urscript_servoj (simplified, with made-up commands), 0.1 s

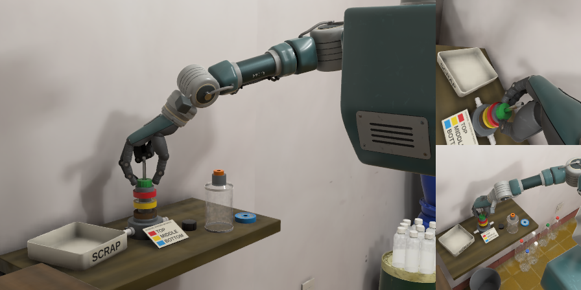R joints 93 22 -105 91 -112 43 -141, 592 92 122, 3 2 -100, 74 67 3, 28, tips 12 25 124, 25 67 125, 7 68 125, -10 43 56, -22 42 51. Torso joints 731. Base. Camera -334 798 412, 70 -69 -19, -70 -71 0
servoj([1.6206, 0.3774, -1.8372, 1.5819, -1.9562, 0.7436, -2.4603])
rq_move(180)
set_thumb([0.012, 0.025, 0.124])
set_index([0.025, 0.067, 0.125])
set_middle([0.007, 0.068, 0.125])
set_ring([-0.010, 0.043, 0.056])
set_little([-0.022, 0.042, 0.051])
set_torso([0.731])
set_base([0.000, 0.000, 0.0000])

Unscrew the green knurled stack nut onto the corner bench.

servoj([1.6130, 0.3252, -1.8211, 1.6321, -2.1874, 0.9772, -1.9741])
rq_move(117)
set_thumb([0.014, 0.011, 0.125])
set_index([0.024, 0.082, 0.125])
set_middle([0.007, 0.082, 0.125])
set_ring([-0.010, 0.041, 0.062])
set_little([-0.022, 0.041, 0.055])
set_torso([0.730])
set_base([0.000, 0.000, -0.0002])
